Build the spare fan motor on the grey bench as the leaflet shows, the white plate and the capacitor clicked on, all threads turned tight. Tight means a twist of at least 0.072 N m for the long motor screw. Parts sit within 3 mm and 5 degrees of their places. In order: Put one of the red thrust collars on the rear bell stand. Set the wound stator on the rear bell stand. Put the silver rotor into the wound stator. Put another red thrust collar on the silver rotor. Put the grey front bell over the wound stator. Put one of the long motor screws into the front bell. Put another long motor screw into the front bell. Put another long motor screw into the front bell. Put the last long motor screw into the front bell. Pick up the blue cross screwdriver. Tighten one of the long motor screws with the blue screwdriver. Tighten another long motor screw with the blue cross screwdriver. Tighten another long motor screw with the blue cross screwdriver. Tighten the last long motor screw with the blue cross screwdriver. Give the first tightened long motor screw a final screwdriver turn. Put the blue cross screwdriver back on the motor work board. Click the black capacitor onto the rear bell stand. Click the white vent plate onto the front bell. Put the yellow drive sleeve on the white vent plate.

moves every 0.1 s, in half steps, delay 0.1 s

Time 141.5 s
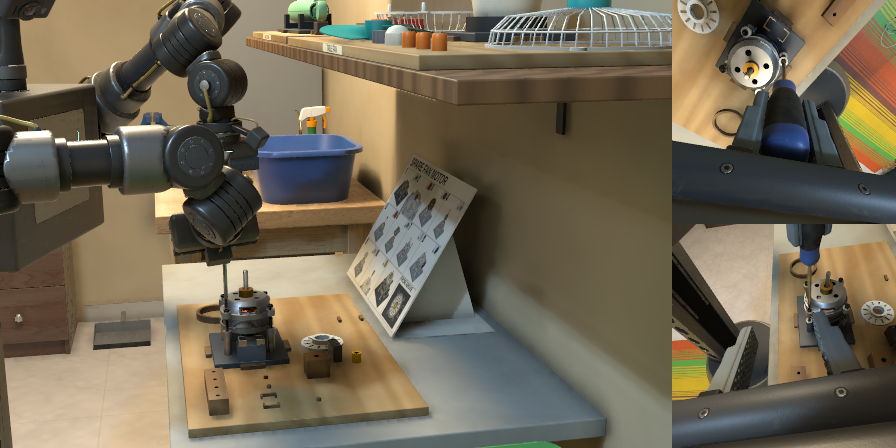C513 R452583567477547585595493530052e401543491 L454582600500600500426500433029e441502661

L500502500500378500500e496494501
L498510500500400500500
L498514500500440500500
L500512502500508500500e494492501
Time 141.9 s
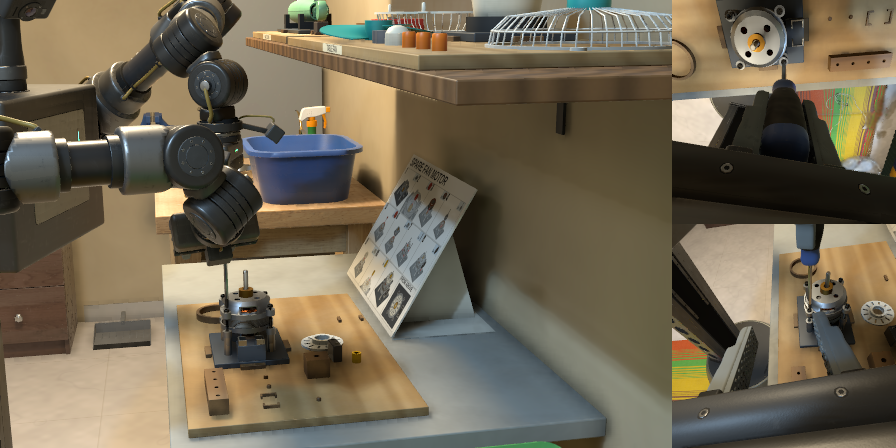C513 R452583567477547585595492530052e401543491 L454582600500600500496500400029e442502661

L500506502500570500500e484480499
L500504502500606498500
L498504500500614498500
L500504500500614500500
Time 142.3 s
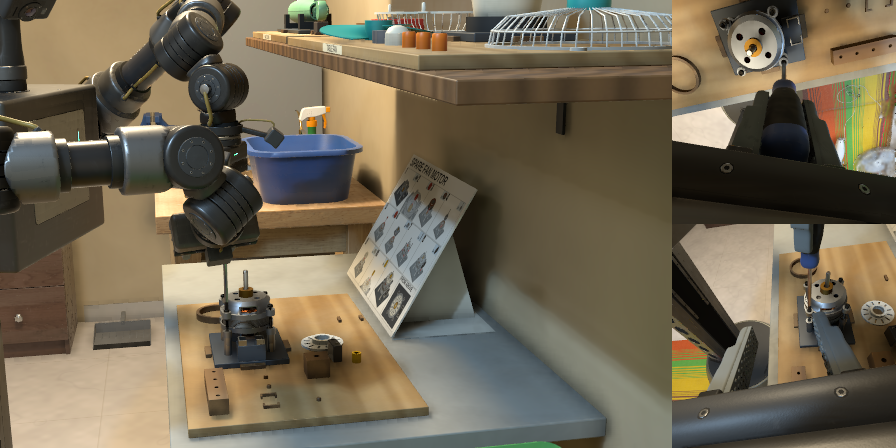C513 R452583567477547585595493530052e401543491 L454583600500600500466500406029e441501661

L500504500502614500500
L500504500500614500500
L500504500500616498500
L500504500500614498500e482480499
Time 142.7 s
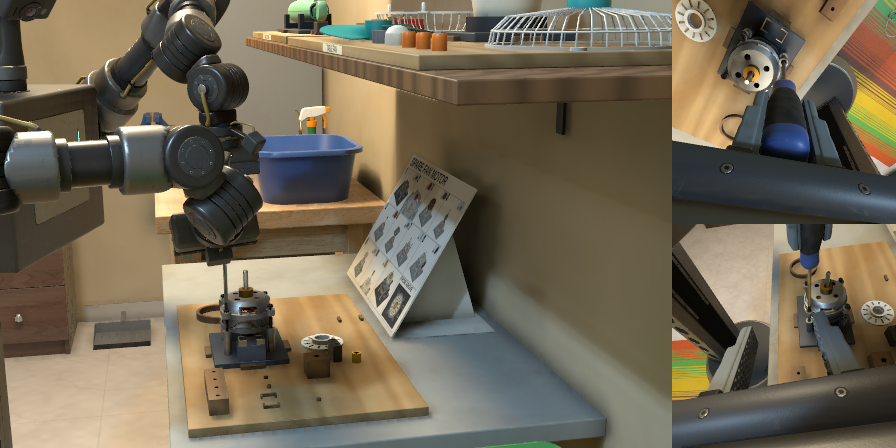C513 R452583567477547585595493530052e401543491 L454583600500600500410500457029e436497661

L500504500500616500500e487488498
L500504500500616500500e494494501
L500504500500616500500e496496503
L500504500500614500500e496496503
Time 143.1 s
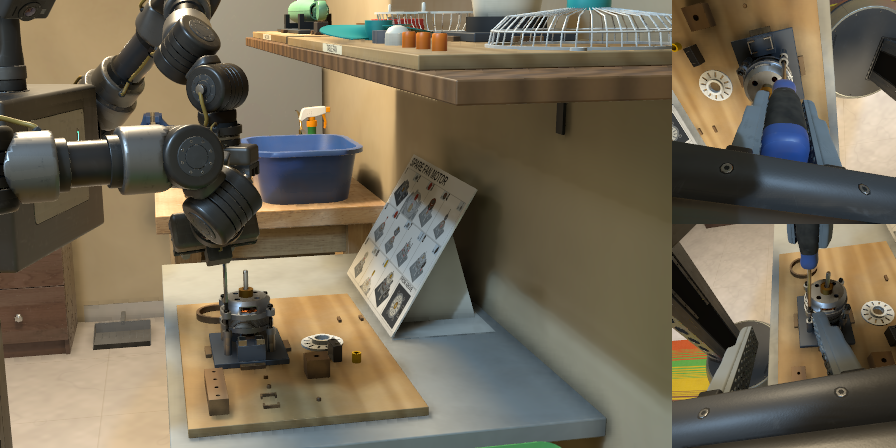C513 R452583567477547585595493530052e401543491 L454583600500600500406500534029e434494660

L500504502500608500500e498496502
L500504500500572500500
hold
L500504500
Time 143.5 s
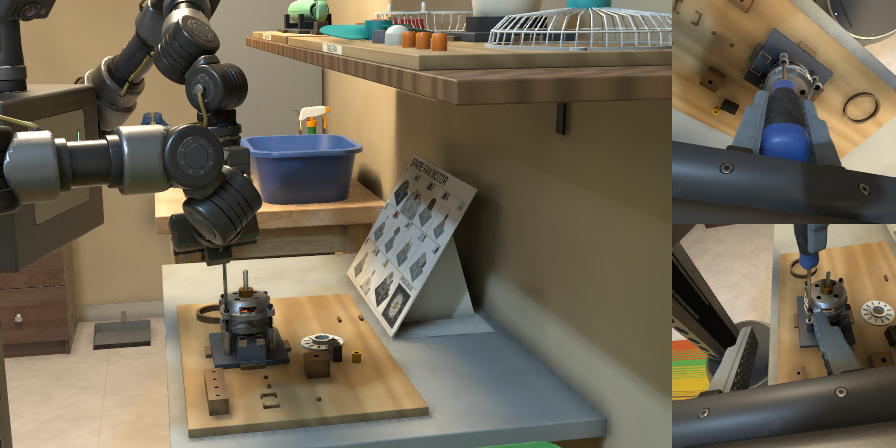C513 R452583567477547585595492530052e401543491 L454583600501600500448500585029e434494660

hold
hold
L500484502
L500468502498492500500e494486509
L500468500500454500500e502496510
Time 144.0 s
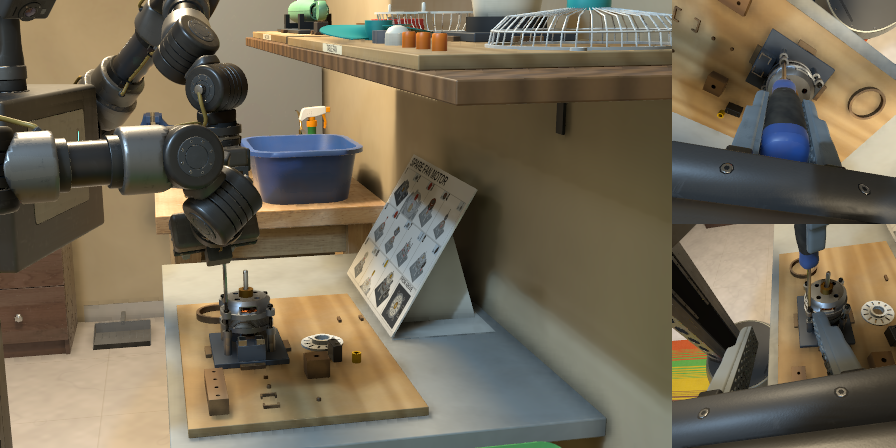C513 R452583567477547585595493530052e401543491 L454582600500600500450500587029e433494660

L498486500500412500500e513510504
L500500500500384500500
L502504500500378500500
L500502500500378500500
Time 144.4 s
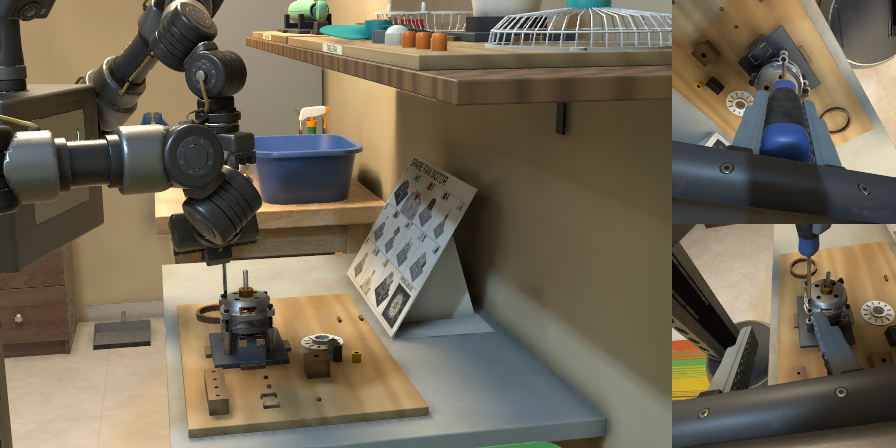C513 R452583567477547585595492530052e401543491 L454578600500600500415500553029e436496661

L498502500500382500500
L498500502500382500500e504504501
L500502502500380500500e500500502
L500502502500380500500e494492503
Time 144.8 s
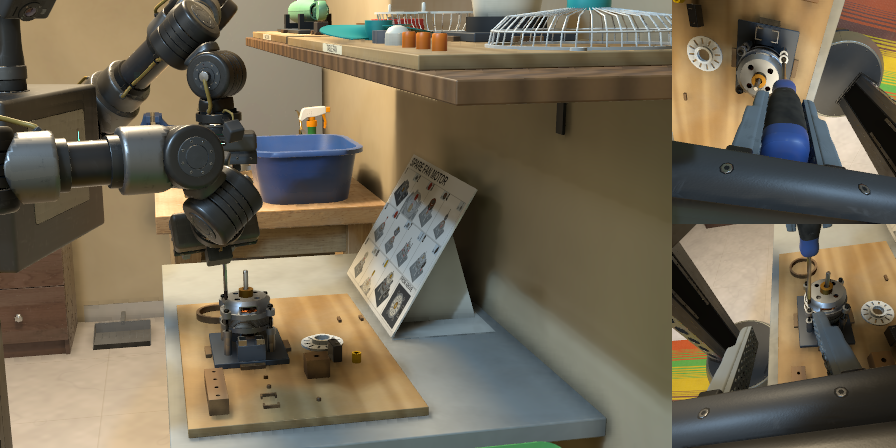C513 R452583567477547585595493530052e401543491 L454578600500600500403500474029e440500661

L498502500500378500500e494492501
L500502500500380500500e494494501
L500502500500380500500e494494501
L500502500500380500500e494492501
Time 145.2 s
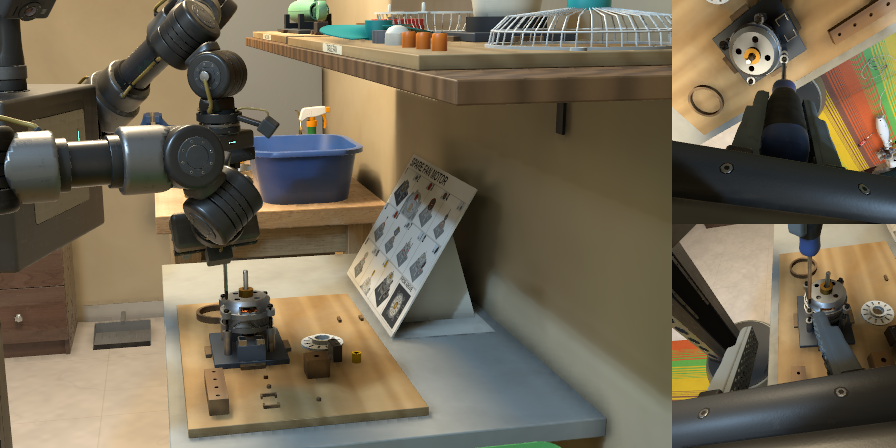C513 R452583567477547585595493530052e401543491 L454578600500600500452500412029e440500661

L498500502500378500500e496494501
L498502500500380500500e496494501
L498502500500380500500e494494501
L500502502500380500500e496496501
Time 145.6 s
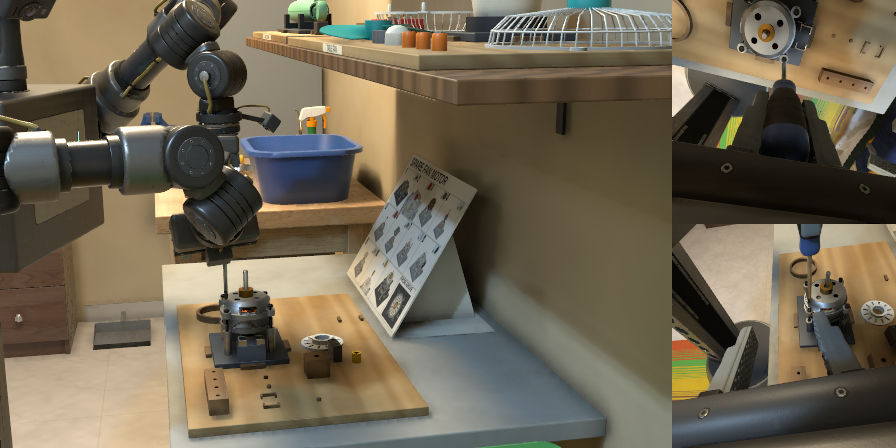C513 R452583567477547585595493530052e401543491 L454578600500600500532500405029e440500661

L500502502500378500500e496496501
L500502502500380500500e494492501
L500500502500386500500e496492501
L498500513500422500500
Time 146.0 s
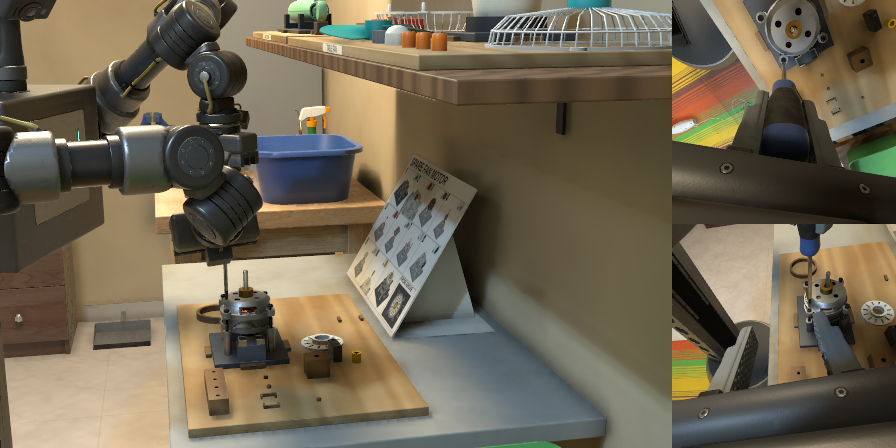C513 R452583567477547585595493530052e401543491 L454578600500600500591500459029e439499661

L498502525500458500500
L501502549500474500500e517488550
L502502569500472500500e514476567
L515500574500468500500e515478571
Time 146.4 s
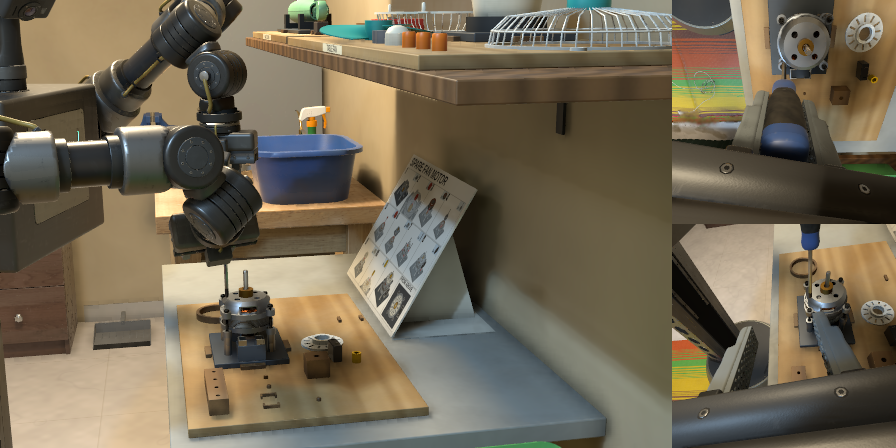C513 R452583567477547585595493530052e401543491 L454578604500600500600500498029e442499666

L530502568500466502500e515488562
L552502550500464502500
L563502535500466500500
L557502522500474500500
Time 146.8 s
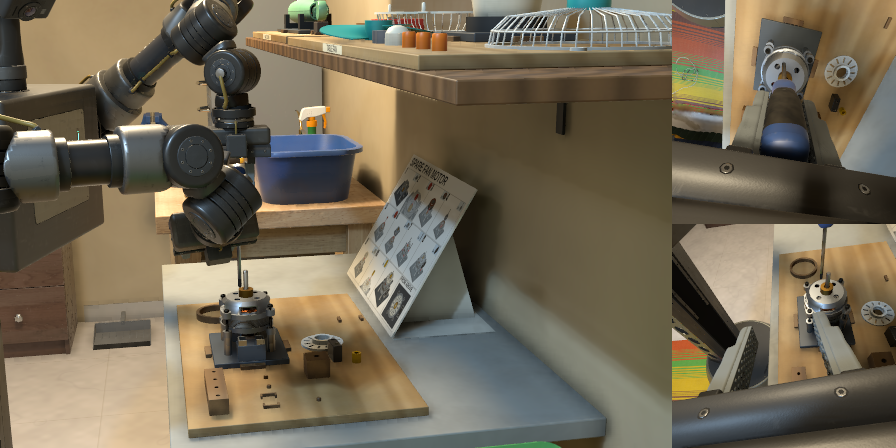C513 R452583567477547585595493530052e401543491 L460578617500600500598500521029e446498678

L537502516500484500500
L518502507500492500500
hold
hold
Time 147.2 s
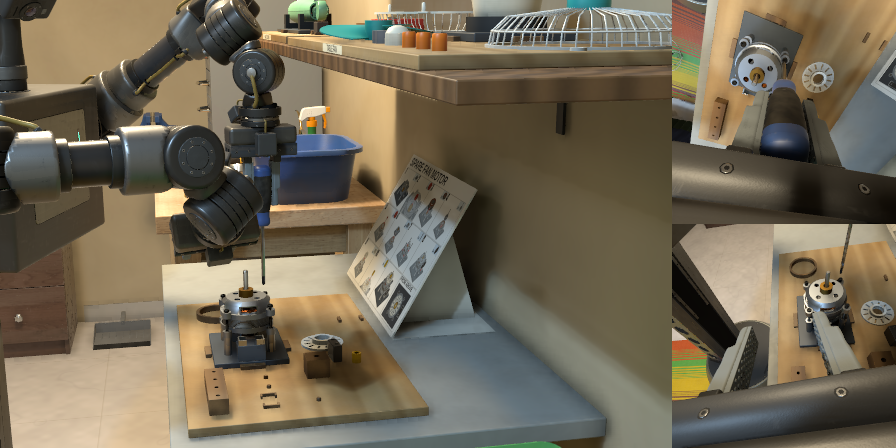C513 R452583567477547585595493530052e401543491 L468578621500600500594501533029e448499680

hold
hold
hold
L498510500
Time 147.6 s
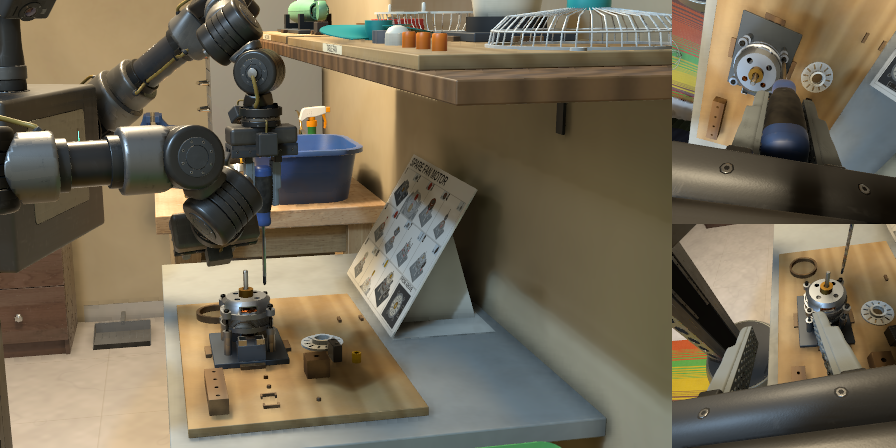C513 R452583567477547585595493530052e401543491 L468578621500600500594500534029e448499680

L498518500
L498522500500498498500
L500520500500506498500
L500514500500546500500
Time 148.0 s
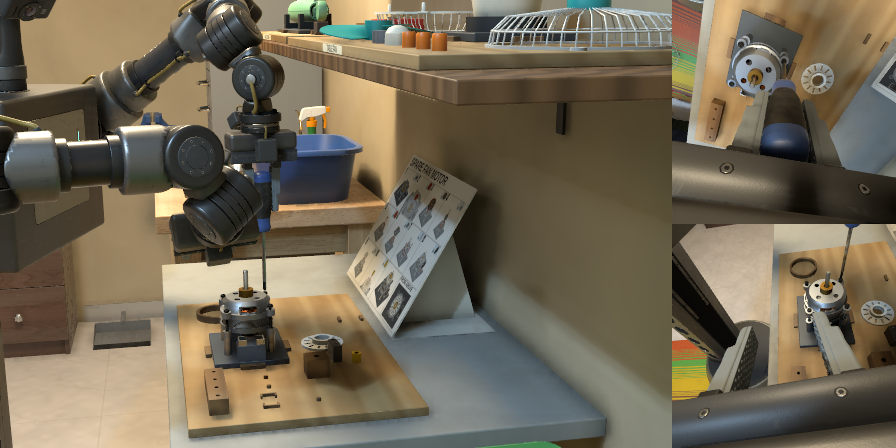C513 R452583567477547585595493530052e401543491 L468581621501600500594499534029e449501680

L500506500500590500500e481478495
L500506500502616500500
L500504500502622500500
L500504500502624500500
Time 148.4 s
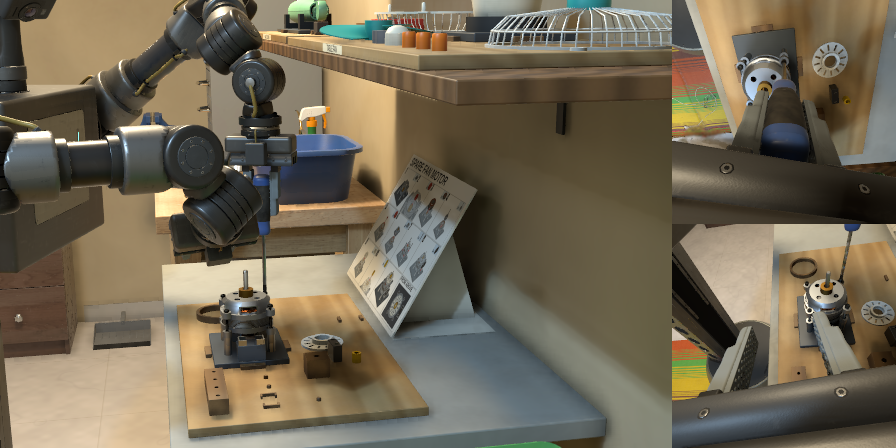C513 R452583567477547585595493530052e401543491 L468582621500600500597500475029e447499679

L500504502500622500500e473468495
L500504502500622498500
L500504502500622498500
L500504500502624498500
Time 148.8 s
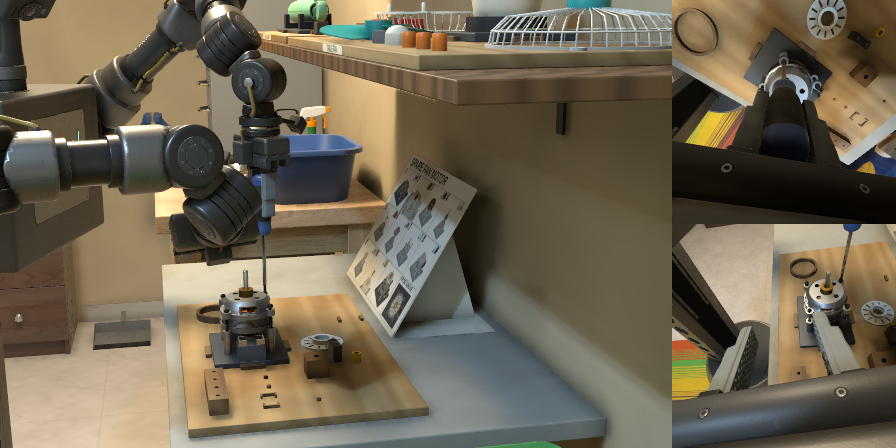C513 R452583567477547585595492530052e401543491 L468582621500600500547500412029e443494678

L500504500502624500500
L500504500502622500500e467474486
L500504502500622500500
L500504500500622498500e485486495
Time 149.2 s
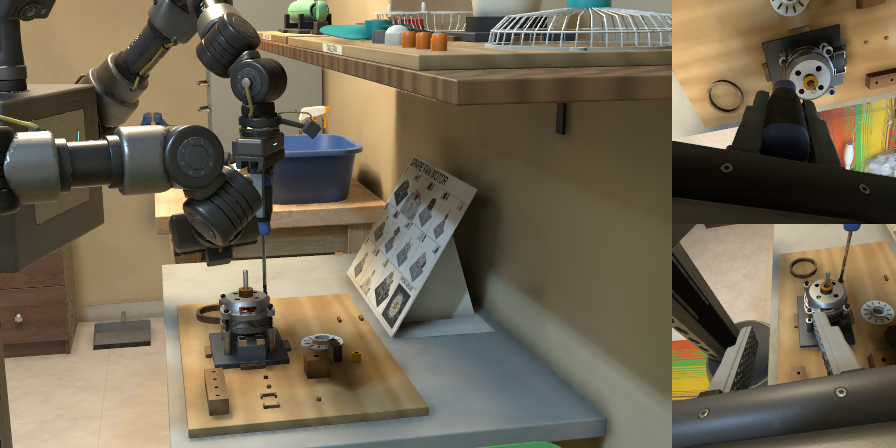C513 R452583567477547585595493530052e401543491 L468582621500600500465500406029e438490676

L500504500500622498500e496494499
L502504500500622500500e498498502
L502504500500622500500e496498503
L502504500500622500500e496496503
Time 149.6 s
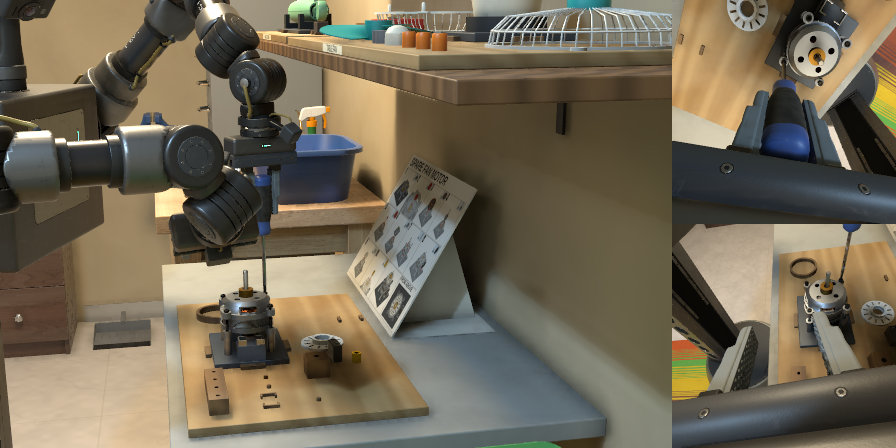C513 R452583567477547585595493530052e401543491 L468582621500600500407500463029e437489675

L500504500500622500500e496496503
L502504500500622500500e499496504
L502504500500622500500e497496505
L502504500498622500500e497496505
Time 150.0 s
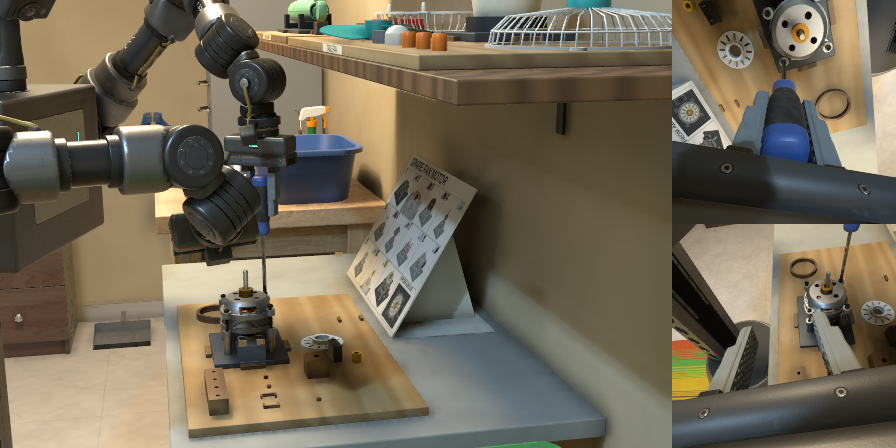C513 R452583567477547585595493530052e401543491 L468582621500600501410500543029e437489675

L500504500498624500500e492492501
L500504500500622500500
L500504500500616500500
L500502500500578500500
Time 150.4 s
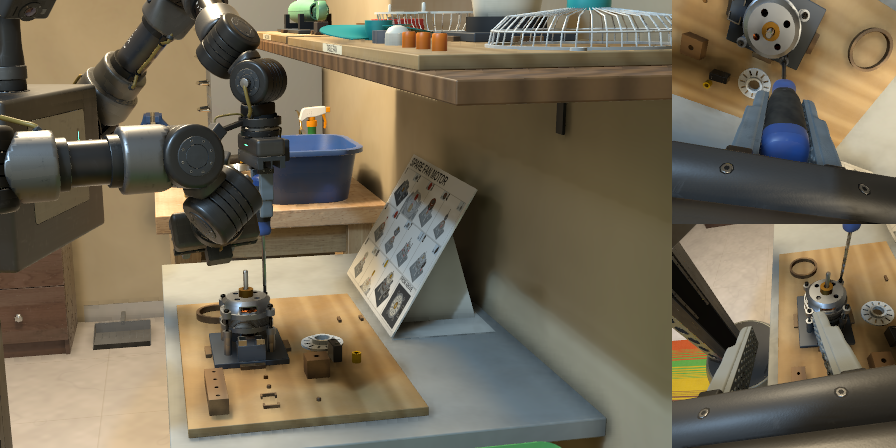C513 R452583567477547585595493530052e401543491 L468582621500600500471500596029e435488674

hold
hold
L500502500500500500500
hold
L500500500500490500500
